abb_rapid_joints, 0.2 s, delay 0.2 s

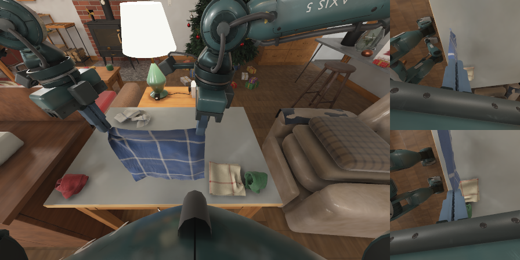R joints 127 22 -108 111 -56 69 -11, 357 -14 1076, 0 14 -99, 100 0 0, 2. L joints 120 64 -102 120 -65 88 123, 368 227 1076, 0 -18 -98, 92 -38 7, 2. Torso joints 390. Base. Head 0 45. Camera 110 0 1320, 71 0 -71, 0 -100 0
T_ROB_R: MoveAbsJ [127.5,22.3,-107.8,110.9,-56.3,69.4,-10.8], vmax, fine, tool0;
T_ROB_R: g_MoveTo 1.8;
T_ROB_L: MoveAbsJ [120.4,63.8,-102.2,119.6,-65.0,88.3,123.2], vmax, fine, tool0;
T_ROB_L: g_MoveTo 2.0;
Set_torso [389.6];
Set_base [0.0,0.0,0.0];
Set_head [0.0,45.1];

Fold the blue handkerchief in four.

T_ROB_R: MoveAbsJ [128.2,21.0,-108.7,115.7,-57.2,65.5,-6.2], vmax, fine, tool0;
T_ROB_R: g_MoveTo 2.9;
T_ROB_L: MoveAbsJ [119.4,67.5,-102.8,124.2,-66.6,87.4,122.5], vmax, fine, tool0;
T_ROB_L: g_MoveTo 3.0;
Set_base [0.0,0.1,0.0];
